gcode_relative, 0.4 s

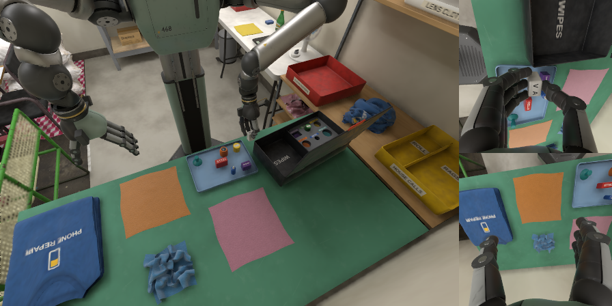R 515 -325 356, 0 0 -100, 0 100 0, 126, tips 0 -75 145, 23 74 147, 0 74 147, -23 74 147. L 422 178 142, 29 2 -96, 95 6 29, 19, tips 0 17 145, 23 -15 146, 0 -20 147, -23 -16 146. Base. Camera 955 -128 820, -55 21 -81, 35 94 0

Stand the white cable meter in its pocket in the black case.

T1 G91 G1 X-0.2 Y0.9 Z0.3
T2 G91 G1 X38.7 Y81.0 Z0.3 A0.4 B0.0 C1.5 S3.8
T2 M100 (thumb) 0.0 1.2 -0.8
